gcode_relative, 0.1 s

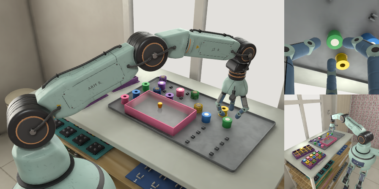R -318 -634 75, 1 0 -100, 99 -15 1, 44, tips 0 -30 147, 26 15 147, -26 15 147. Base. Camera -712 304 737, 57 -64 -52, -75 -66 -2

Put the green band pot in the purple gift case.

G91 G1 X0.0 Y0.0 Z0.0 A0.0 B0.0 C0.0 S43.2
M100 (base) 1.2 0.1 0.0
